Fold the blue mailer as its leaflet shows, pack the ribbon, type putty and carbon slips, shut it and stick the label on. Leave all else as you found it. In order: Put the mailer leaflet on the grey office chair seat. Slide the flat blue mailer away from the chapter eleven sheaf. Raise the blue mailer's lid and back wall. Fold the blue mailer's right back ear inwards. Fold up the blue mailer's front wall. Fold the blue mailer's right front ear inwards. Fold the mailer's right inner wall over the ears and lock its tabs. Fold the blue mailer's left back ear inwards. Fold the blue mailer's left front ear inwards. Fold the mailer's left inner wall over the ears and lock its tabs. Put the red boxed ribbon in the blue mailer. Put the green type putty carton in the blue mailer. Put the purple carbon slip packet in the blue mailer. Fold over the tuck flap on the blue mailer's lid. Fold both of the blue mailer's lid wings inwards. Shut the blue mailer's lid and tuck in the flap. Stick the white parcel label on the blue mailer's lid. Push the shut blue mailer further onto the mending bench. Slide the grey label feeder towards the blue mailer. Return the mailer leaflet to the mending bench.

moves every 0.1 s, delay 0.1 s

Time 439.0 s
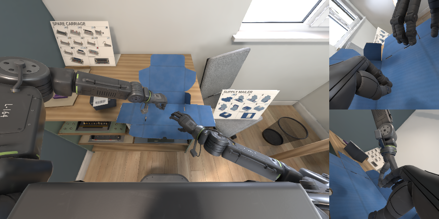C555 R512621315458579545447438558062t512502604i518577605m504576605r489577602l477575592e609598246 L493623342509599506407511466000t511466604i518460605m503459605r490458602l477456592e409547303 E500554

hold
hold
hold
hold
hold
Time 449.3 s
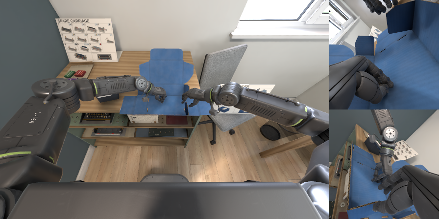C555 R527607336473595515425469558056t512504606i520571608m503574608r488572606l473572593e616566272 L494631359509600503405510470000t512461599i521462604m503460604r490458602l477456592e417562306 E500554

R507493484492518514500i498516497m501512498r501512498l502512495
R509497484492518514500r501508498l501509496
R511501485492518513500t500499501i499504499r500505498
R513505486492518513500
R514508487492519513500
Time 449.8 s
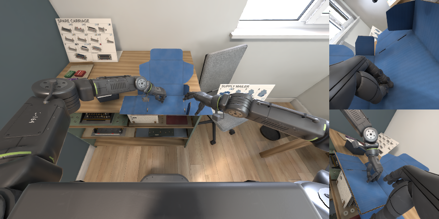C555 R531606330458590515451464579081t512491604i517585606m504586606r489586602l476586587e621567261 L494631360509600503405510470000t512461599i521462604m503460604r490458602l477456592e417562306 E500554

R516511488492519513500
R517514489492519513500i500501500
R518517490492518513500
R519519491492518513500
R520522491492519512500
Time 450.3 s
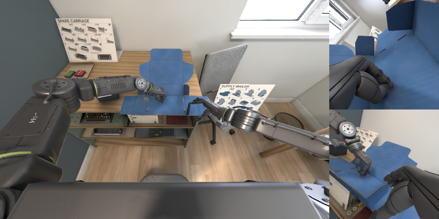C555 R539612325446582518482468593081t512493604i517586605m504586606r489587602l476586587e624567250 L494631360509600503405510470000t512461599i521462604m503460604r490458602l477456592e417562306 E500554

R520523492492519512500
R520524493492519513500
R520524493492519513500e501504485
R519524494492519513500e500505488
R518524495492519512500
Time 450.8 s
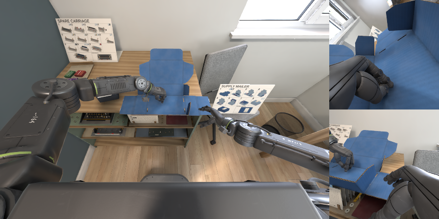C555 R548622323437573525515479597081t512493604i517586605m504586606r489587602l476586587e625569243 L494631360509600503405510470000t512461599i521462604m503460604r490458602l477456592e417562306 E500554

R518524496492519512500 Lt496504501
R517523496492519512500
R515521496492519513500
R514520497492519513500
R511517497491519513500
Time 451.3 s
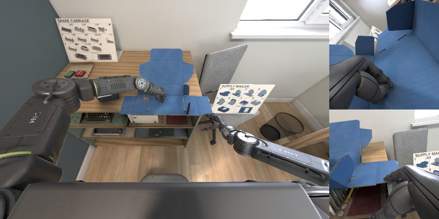C555 R555631321432564536544496590081t512493604i517586605m504586606r489587602l476586587e624574238 L494631360509600503405510470000t512461599i521462604m503460604r490458602l477456592e417562306 E500554

R510515498491519512500
R507511499491518512500
R504508500492518512500
R501505500493515510500
hold
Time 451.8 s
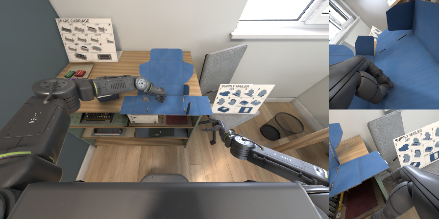C555 R558636322432557547565517574081t512493604i517586605m504586606r489587602l476586587e621579235 L494631360509600503405510470000t512461599i521462604m503460604r490458602l477456592e417562306 E500554

hold
hold
hold
R497498513
R495496525502501499500
